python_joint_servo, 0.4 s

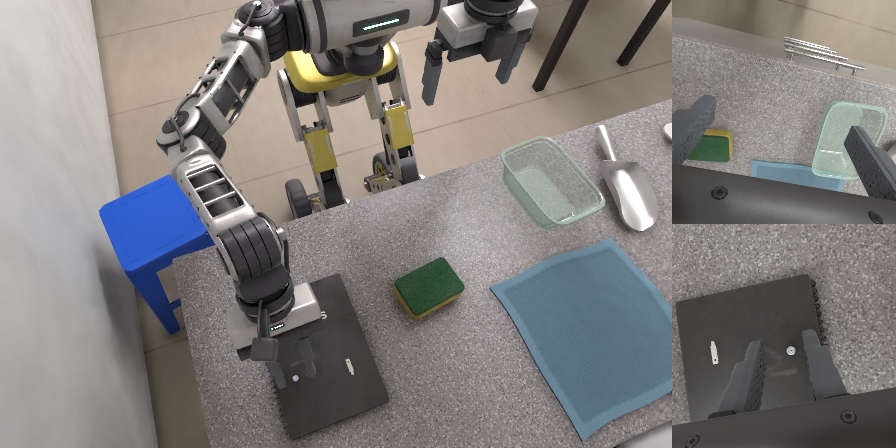R joints 92 40 -68 55 -109 81 11, 662 -357 57, 50 1 -86, 2 -100 0, 32. L joints 150 1 -124 64 -25 98 -131, 403 2 225, 0 0 -100, 0 100 0, 110. Torso joints 221. Camera 807 -338 691, -47 16 -87, 34 94 -2
right.servo_j([1.608, 0.704, -1.179, 0.964, -1.899, 1.408, 0.191])
right.gripper.move(0.032)
left.servo_j([2.613, 0.009, -2.159, 1.113, -0.442, 1.707, -2.295])
left.gripper.move(0.110)
torso.move(0.221)

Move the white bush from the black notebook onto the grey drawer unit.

right.servo_j([1.569, 0.711, -1.186, 0.976, -1.911, 1.370, 0.214])
right.gripper.move(0.011)
